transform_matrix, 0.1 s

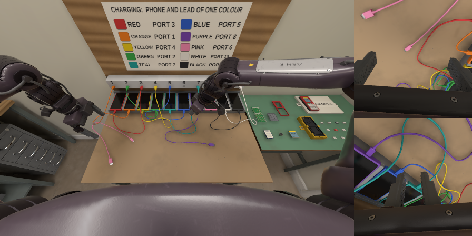R 508 -84 150, 20 26 -94, -79 61 0, 23. L 412 360 177, 3 -25 -97, 99 12 0, 110. Base. Head 0 55. Camera 128 1 637, 57 0 -82, 0 -100 0
right matrix: -0.572 -0.794 0.205 0.508 -0.749 0.608 0.264 -0.084 -0.335 -0.002 -0.942 0.150; gripper: 0.023
left matrix: -0.115 0.993 0.031 0.412 0.962 0.119 -0.247 0.360 -0.249 0.002 -0.969 0.177; gripper: 0.110
base: 0.000 0.000 0.000
head: -0.002 0.961

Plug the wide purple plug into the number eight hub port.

right matrix: -0.300 -0.947 0.111 0.485 -0.890 0.320 0.325 -0.075 -0.343 -0.001 -0.939 0.159
left matrix: -0.115 0.993 0.032 0.412 0.962 0.119 -0.247 0.360 -0.249 0.003 -0.969 0.177
